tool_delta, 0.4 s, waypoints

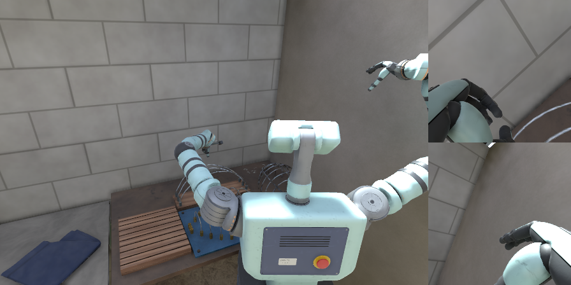R 600 139 920, -34 70 63, 29 -55 78, 81, tips 13 -10 103, 18 89 104, 3 90 105. L -48 635 1260, 8 99 14, 35 11 -93, 6, tips 14 -26 91, 15 -53 92, 6 -36 62. Base. Camera 827, 0 40 92, 100 0 0

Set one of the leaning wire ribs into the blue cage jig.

R500500500500500500500 L488509600500500500499t500500500i500500500m500500500 B500500500
